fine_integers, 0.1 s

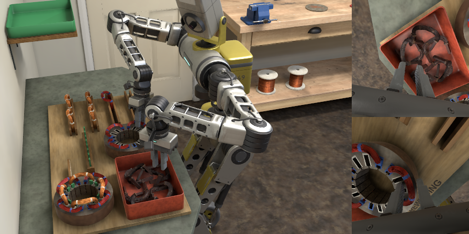R 307 -6 81, 12 13 -98, -68 -71 -18, 26. L 310 380 172, 0 0 -100, 72 -69 0, 21. Base. Camera 509 1409 1028, -20 -81 -54, -97 25 -1
30709,-631,8142,-27604,11106,-1008,2568,30962,37961,17192,28872,12365,-66,2069,0,0,0

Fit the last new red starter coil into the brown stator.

30707,-730,9242,-27612,11106,-1020,2568,30962,37960,17195,28872,12365,-66,2069,-16,1,2
